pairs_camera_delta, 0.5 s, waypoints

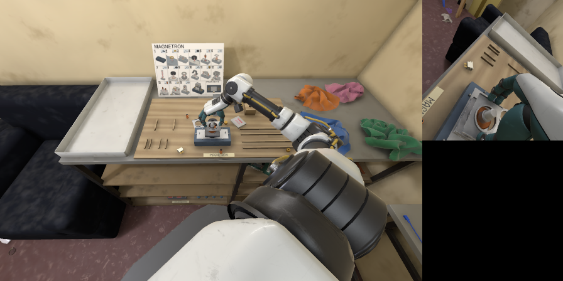R 6 -78 742, -1 60 80, -100 1 -2, 54, tips 15 11 124, 23 79 125, 6 82 125, -10 42 56, -22 42 51. Base. Head -41 53. Camera 677, 0 -60 -80

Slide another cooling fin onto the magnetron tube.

position x=-2 y=+1 z=+0 rotation rx=-0.6 ry=+0.8 rz=+0.3 grip=-15 thumb thumb_x=+1 thumb_y=+11 thumb_z=-1 index index_x=-1 index_y=-6 index_z=-1 middle middle_x=+0 middle_y=-7 middle_z=-2 ring ring_x=+0 ring_y=+0 ring_z=+0 little little_x=+0 little_y=+0 little_z=+0 | base forward=+0 left=+0 turn_left=+0.0 | head pan=+0.1 tilt=+0.0
